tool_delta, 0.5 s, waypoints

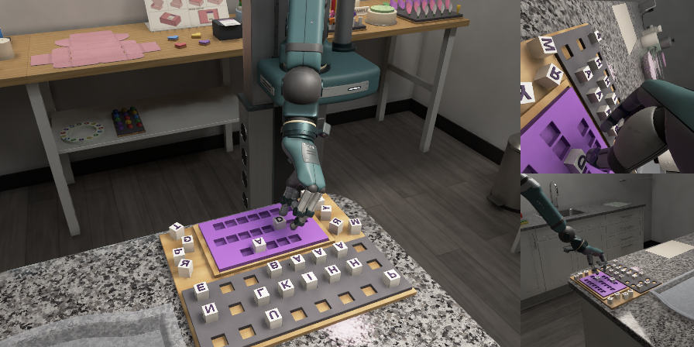R 52 500 635, -39 90 -18, 38 -2 -92, 15, tips 15 25 125, 15 68 126, 6 44 74. Base. Camera 561, 0 54 84, 100 0 0

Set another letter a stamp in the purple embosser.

R522578499502511499500t500500500i500500500m500500500 B500500500
